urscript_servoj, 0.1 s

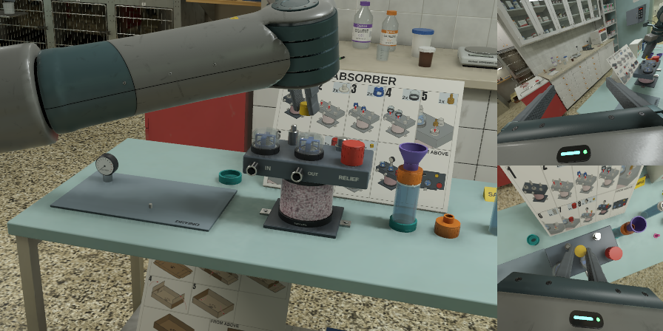R joints 107 56 -97 86 -97 84 50, 722 -467 245, 33 -12 -94, -33 -94 0, 27. L joints 57 35 -10 138 -124 89 19, 601 182 443, 83 -52 -20, -55 -82 -17, 128. Torso joints 674. Base. Camera -390 -825 575, 85 37 -37, 41 -91 3
servoj([1.8621, 0.9751, -1.6964, 1.5004, -1.6899, 1.4588, 0.8643]) # right
rq_move(200) # right
servoj([0.9915, 0.6171, -0.1722, 2.4106, -2.1722, 1.5469, 0.3399]) # left
rq_move(0) # left
set_torso([0.674])
set_base([0.000, 0.000, 0.0000])

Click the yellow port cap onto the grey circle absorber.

servoj([1.8455, 0.9509, -1.7210, 1.2931, -1.6832, 1.4100, 0.7277]) # right
rq_move(222) # right
